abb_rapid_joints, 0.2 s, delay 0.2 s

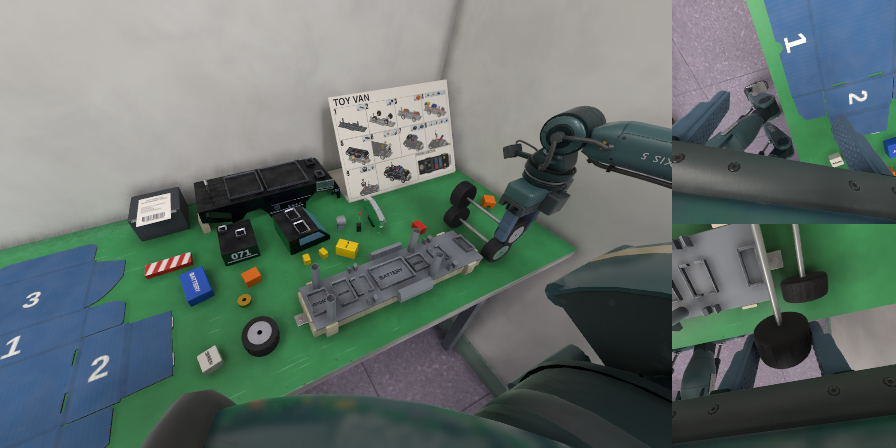R joints 76 101 -81 107 -90 85 6, 312 -528 135, 0 -2 -100, 1 -100 2, 52. L joints 89 93 -79 130 -83 98 -82, 299 377 198, -1 1 -100, 87 -49 -1, 110. Torso joints 384. Base. Head -25 43. Camera 105 -35 517, 67 -31 -68, -42 -91 0
T_ROB_R: MoveAbsJ [76.1,100.8,-81.2,107.0,-90.2,84.9,5.8], vmax, fine, tool0;
T_ROB_R: g_MoveTo 51.7;
T_ROB_L: MoveAbsJ [89.5,93.3,-79.2,130.0,-83.4,98.5,-82.4], vmax, fine, tool0;
T_ROB_L: g_MoveTo 110.0;
Set_torso [383.9];
Set_base [0.0,0.0,0.0];
Set_head [-25.0,42.8];

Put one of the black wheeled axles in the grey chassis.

T_ROB_R: MoveAbsJ [75.3,97.1,-78.7,121.0,-90.9,86.6,23.7], vmax, fine, tool0;
T_ROB_R: g_MoveTo 50.0;
T_ROB_L: MoveAbsJ [89.5,93.3,-79.1,130.1,-83.3,98.6,-82.4], vmax, fine, tool0;
Set_torso [383.0];
